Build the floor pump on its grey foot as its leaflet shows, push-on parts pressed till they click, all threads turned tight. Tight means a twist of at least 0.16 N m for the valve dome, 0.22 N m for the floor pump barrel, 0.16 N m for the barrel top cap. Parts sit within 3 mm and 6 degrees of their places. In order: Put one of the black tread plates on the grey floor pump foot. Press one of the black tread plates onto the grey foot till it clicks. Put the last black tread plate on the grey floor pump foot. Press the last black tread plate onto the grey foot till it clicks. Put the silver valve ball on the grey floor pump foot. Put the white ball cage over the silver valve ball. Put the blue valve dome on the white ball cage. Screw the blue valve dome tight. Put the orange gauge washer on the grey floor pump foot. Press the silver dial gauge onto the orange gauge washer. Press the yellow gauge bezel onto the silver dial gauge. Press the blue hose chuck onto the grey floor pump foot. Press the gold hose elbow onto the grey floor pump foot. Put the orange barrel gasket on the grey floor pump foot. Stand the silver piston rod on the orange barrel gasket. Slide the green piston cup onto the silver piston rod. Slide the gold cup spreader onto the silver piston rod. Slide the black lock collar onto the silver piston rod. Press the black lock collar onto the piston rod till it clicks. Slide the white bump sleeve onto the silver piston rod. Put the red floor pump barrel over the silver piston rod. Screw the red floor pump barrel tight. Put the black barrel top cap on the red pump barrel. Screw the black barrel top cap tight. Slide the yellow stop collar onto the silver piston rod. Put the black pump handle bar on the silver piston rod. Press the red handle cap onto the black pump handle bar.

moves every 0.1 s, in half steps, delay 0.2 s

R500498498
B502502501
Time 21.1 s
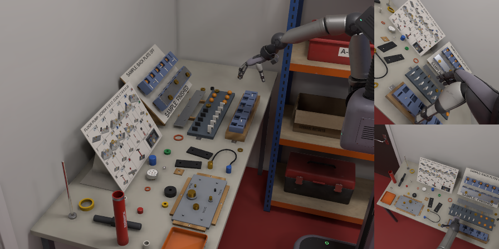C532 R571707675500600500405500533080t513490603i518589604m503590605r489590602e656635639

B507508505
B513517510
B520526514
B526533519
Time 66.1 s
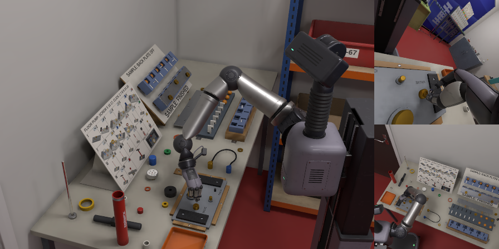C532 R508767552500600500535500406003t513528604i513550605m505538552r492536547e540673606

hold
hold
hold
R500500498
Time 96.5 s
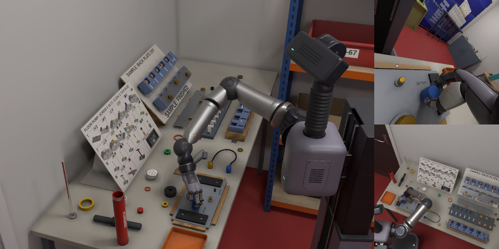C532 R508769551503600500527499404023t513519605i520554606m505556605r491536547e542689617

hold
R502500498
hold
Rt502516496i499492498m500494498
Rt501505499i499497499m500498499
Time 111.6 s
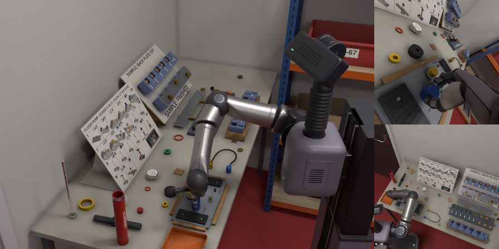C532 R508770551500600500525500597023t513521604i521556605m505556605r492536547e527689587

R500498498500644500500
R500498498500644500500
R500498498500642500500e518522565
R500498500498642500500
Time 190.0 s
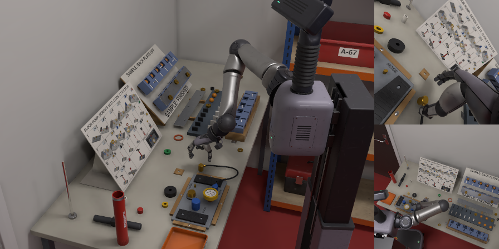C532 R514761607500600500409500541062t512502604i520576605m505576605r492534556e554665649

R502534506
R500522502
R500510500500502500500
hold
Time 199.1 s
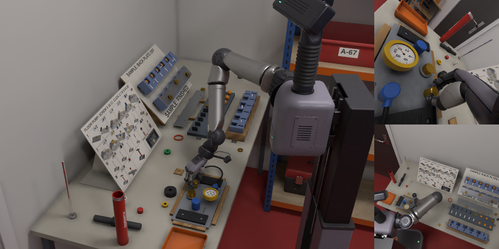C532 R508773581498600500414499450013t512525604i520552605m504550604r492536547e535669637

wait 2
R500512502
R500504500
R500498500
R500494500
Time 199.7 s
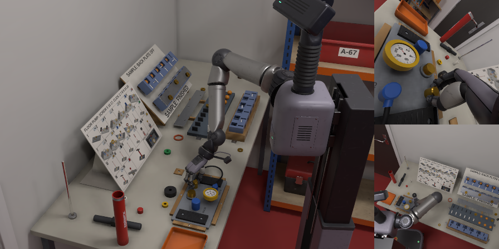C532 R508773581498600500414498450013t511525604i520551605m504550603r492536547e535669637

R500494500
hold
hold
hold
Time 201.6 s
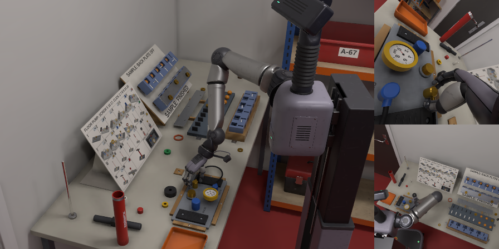C532 R508772581499600500414499450036t512515605i520563606m505564605r492534555e535668637

R502442498
R502442498e518450507
R502458498
R500476498
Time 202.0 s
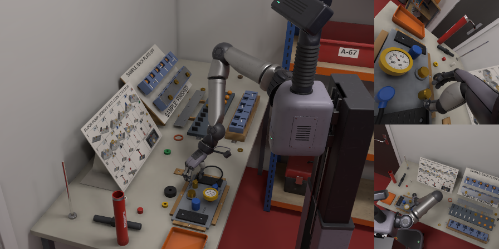C532 R508767581499600500414499450036t512515605i520563606m505564605r492534555e536663637

hold
hold
hold
hold
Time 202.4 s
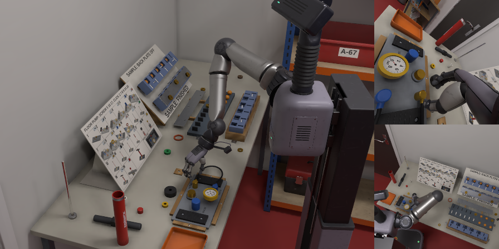C532 R508762581499600500414499450036t512515605i520563606m505564605r492534555e538659638

B501500504
B504498517
B508495533
R498500500 B512493548
B514493559
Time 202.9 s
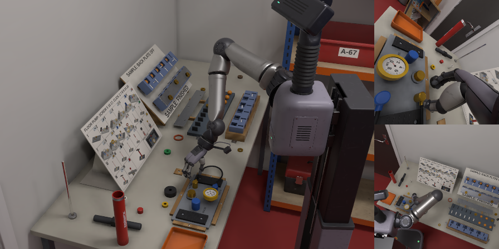C532 R507762579499600500415499448036t512515605i520563606m505564605r492534555e535658636

B516492564
B516492564
B514493558
B511495546
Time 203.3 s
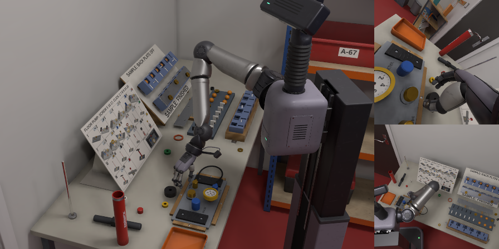C532 R496762567499600500425499434036t512515605i520563606m505564605r492534555e515658628

B507496531
B503498514
hold
hold
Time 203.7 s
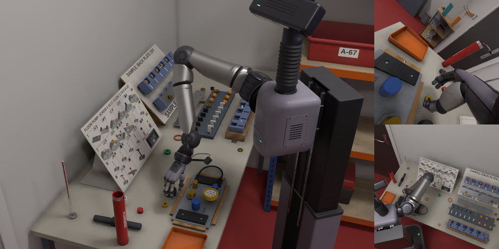C532 R489762554499600500435500424036t512515605i520563606m505564605r492534555e499658618

hold
hold
hold
Rt500498500i499504500m500497499
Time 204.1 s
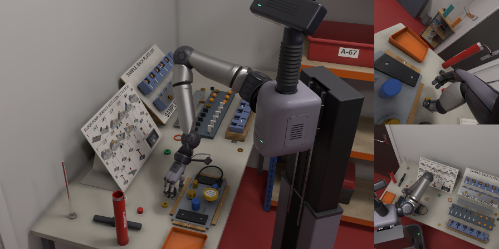C532 R489762554499600500435499424036t512515605i520563606m505564605r492534555e499658617

Rt500491501i497512501m499486491
Rt501482500i496520500m499476476
Rt500478499i495520498m500479467
Rt500483498i495514497m501488472
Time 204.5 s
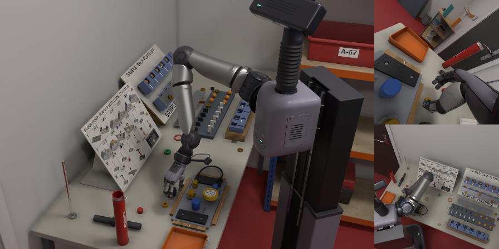C532 R489762554499600500435499424038t512512605i519568606m505558603r492534555e499658617

Rm501496482
hold
Rm500500495
R502498500t500503501i500497501
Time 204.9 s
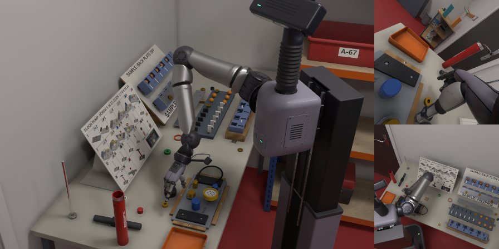C532 R489762554499600500435499424060t512490603i513589604m505537567r492534555e499658617

R509498519500490498500t500509500i500490500
R518496543500480496500t500511497i500489497
R526494570502466492500t500512492i500489492
R533490588503458490500t501504495i500496494
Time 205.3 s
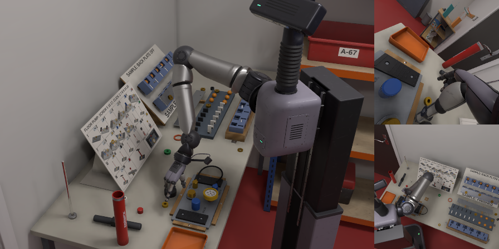C532 R489762555499600500436500423055t512493604i513585605m505537562r492534555e499658618

R539490596503452488500t500503494i500497494
R542490601503450488500t500505499i500496500
R544492603503450486500t500502497i500499498
R544492605503448486500
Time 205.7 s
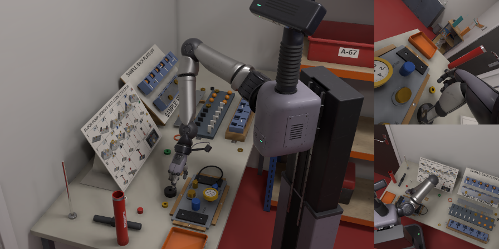C532 R493761566503600501450502413039t513503598i513575598m505537562r492534555e508654629

R544492605503448486500
R544490605503448486500
R542490605503448486500e547486525
R542490605503448486500e526478507
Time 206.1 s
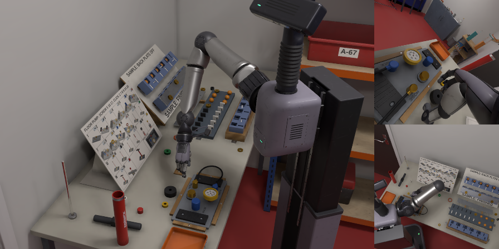C532 R501759584509599504480506402036t513506595i513573595m505537562r492534555e521653640

R540490604503448486500e504470492
R540490604503450486500e491466481
R540490604503450488500e483470477
R540490604503450488500
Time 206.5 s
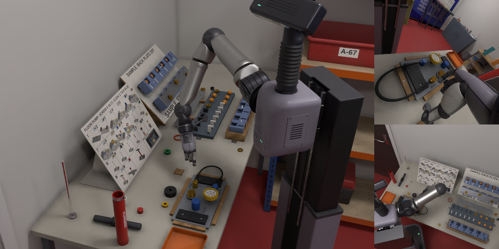C532 R508758601515599508509507401036t513506595i513573595m505537562r492534555e526650643

R540488604503448488500
R540488604503448486500
R540490602503448486500
R540490602503448486500
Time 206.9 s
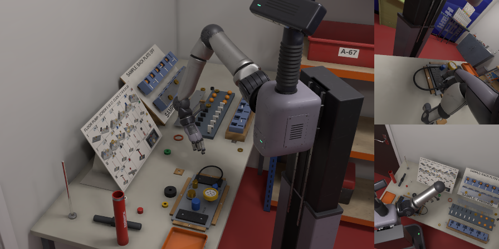C532 R514757618518597514536507407036t513506595i513573595m505537562r492534555e525646640

R537492600503450486500
R529494598503450488500
R515500593503450488500
R503504586503448488500
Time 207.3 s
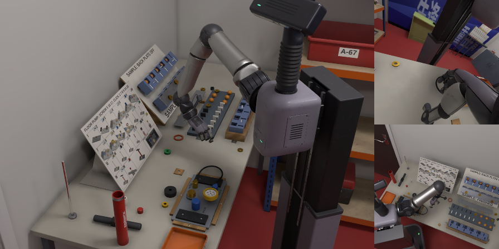C532 R521755635520596520561504421036t513506595i513573595m505537562r492534555e524646639

R490510580507448490500e488532505
R476514573508448492500e488534505
R462518568510448495500
R449522561512448497500
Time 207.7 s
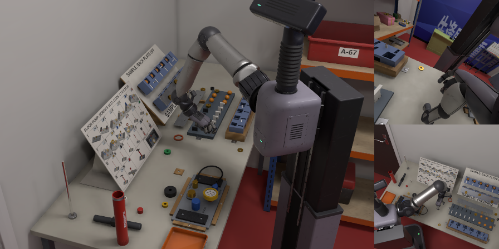C532 R522756648519595526579501438036t513506595i513573595m505537562r492534555e522649639

R435528554512448497500
R423534550512448499500
R415536547512448499500
R411538545510450499500
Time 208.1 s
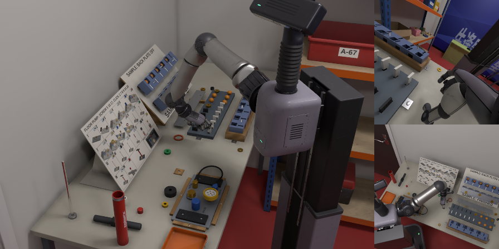C532 R515760660512592536594500467036t513506595i513573595m505537562r492534555e519655639

R411540543510450499500
R416544539510450499500
R434550528508462498500
R459556516
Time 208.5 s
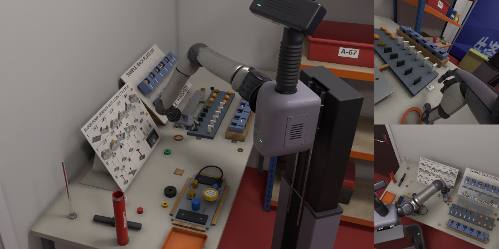C532 R500765669503590544600500494036t513506595i513573595m505537562r492534555e511664635

R482546505
R494530502500496502500
hold
hold
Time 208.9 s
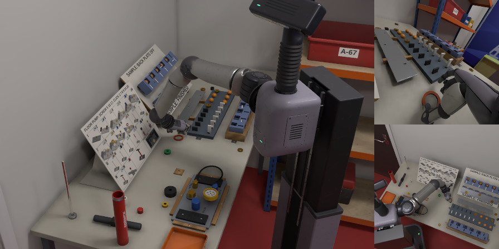C532 R492773673497588547600499510036t513506595i513573595m505537562r492534555e506674630

hold
hold
R502510496
R504520496
R504528496
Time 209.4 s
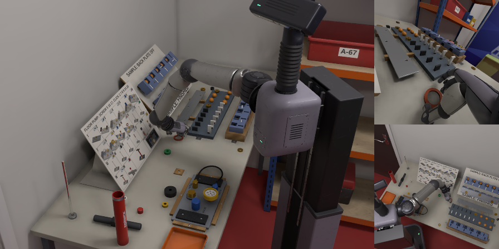C532 R491776673495588547599500511036t513506595i513573595m505537562r492534555e505676629

R502528496
R502520496
R500512498
hold
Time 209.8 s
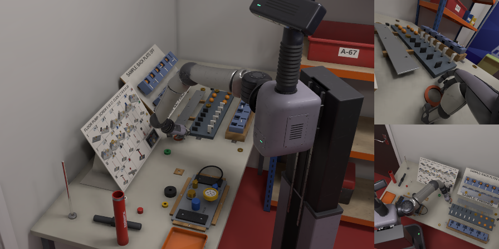C532 R492779673495588547599500511036t513506595i513573595m505537562r492534555e505680628

hold
Rt499504496i500495496
hold
R502506500t498504497i499495497
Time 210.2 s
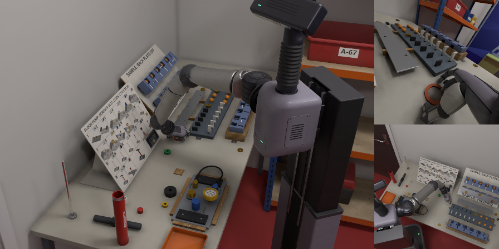C532 R492780672495588547599500511036t514506594i513573595m505537562r492534555e504681627

Rt499505499i500496500
Rt499505500i500495501
Rt499505500
Rt499501500i500499500
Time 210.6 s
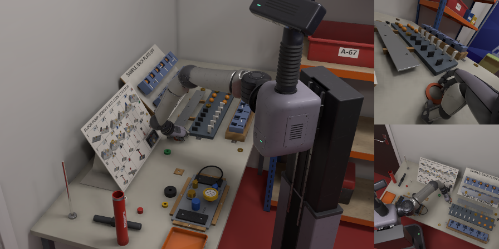C532 R492781673495588547599500511029t514511591i513567591m505537562r492534555e504681627

Rt500503499i501496499m500500499r500500499
R500498500m500500497r500500498
R500490498t500504500i500495499
R502480498m500500497r500500498
R502470498m500500497r500500498
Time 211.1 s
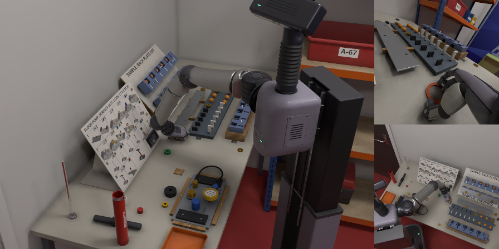C532 R492781673495588547599500511025t514513590i514566591m505537560r492534554e504682627

R502460498t500505499i501496499r500500498
R502452500t500505499i500496499m500500498r500500498
R500456498t500500501i500498501m500500505r500500504e511462517
R500470498t500502501i500497502e511478515
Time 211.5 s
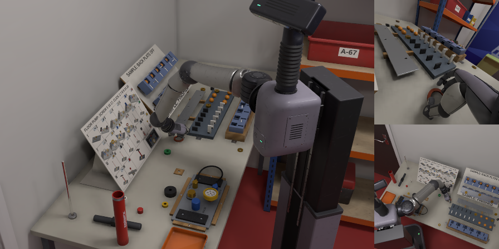C532 R492777673495588547599500511019t514517590i514561590m505537557r492534552e505677628

R502484498t500502500i500496501e508488508
Rt501504500i501495501
Rt501504500i501495500
Ri501495500
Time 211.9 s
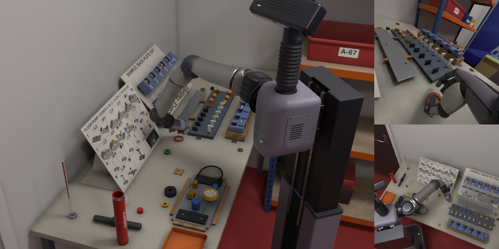C532 R492772673495588547599500511013t514520591i514556592m505537562r492534556e506673631

Rt500501500i500499500
Rt499489500i498514500
Rt498483504i497523505
Rt498481509i498521509
